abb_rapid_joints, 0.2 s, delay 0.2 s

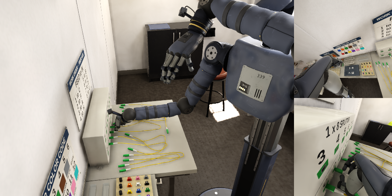R joints 16 15 19 72 -34 -75 109, 500 -575 936, 38 -21 -90, -46 -89 2, 6, tips 18 31 107, 18 60 109, 6 45 63, -10 43 57, -22 42 51. L joints 129 5 -83 93 92 -97 88, 433 -85 1471, 0 0 -100, -100 0 0, 96, tips 15 12 123, 21 -106 124, 4 -106 125, -13 -107 122, -28 -104 102. Torso joints 911. Base. Camera 863 419 1787, -44 -73 -53, -84 54 -5
T_ROB_R: MoveAbsJ [15.9,14.6,19.1,72.3,-33.6,-74.6,108.5], vmax, fine, tool0;
T_ROB_R: g_MoveTo 6.1;
T_ROB_R: Set_thumb [17.5,31.4,106.8];
T_ROB_R: Set_index [18.0,60.1,108.5];
T_ROB_R: Set_middle [6.3,45.0,63.2];
T_ROB_R: Set_ring [-10.2,42.8,56.5];
T_ROB_R: Set_little [-21.7,41.7,51.2];
T_ROB_L: MoveAbsJ [128.5,5.5,-83.4,93.5,92.0,-96.7,88.2], vmax, fine, tool0;
T_ROB_L: g_MoveTo 96.0;
T_ROB_L: Set_thumb [15.1,12.0,123.1];
T_ROB_L: Set_index [21.1,-105.7,124.2];
T_ROB_L: Set_middle [4.0,-106.2,125.3];
T_ROB_L: Set_ring [-12.5,-106.9,121.6];
T_ROB_L: Set_little [-28.1,-104.4,102.2];
Set_torso [911.2];
Set_base [0.0,0.0,0.0];

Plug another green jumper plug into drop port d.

T_ROB_R: MoveAbsJ [14.6,14.0,19.7,74.0,-33.0,-74.6,108.5], vmax, fine, tool0;
T_ROB_R: g_MoveTo 4.9;
T_ROB_R: Set_thumb [17.5,32.4,106.8];
T_ROB_R: Set_index [18.3,61.6,107.7];
T_ROB_R: Set_middle [6.3,43.0,73.0];
T_ROB_R: Set_ring [-10.2,40.6,62.5];
T_ROB_R: Set_little [-20.7,39.7,57.2];
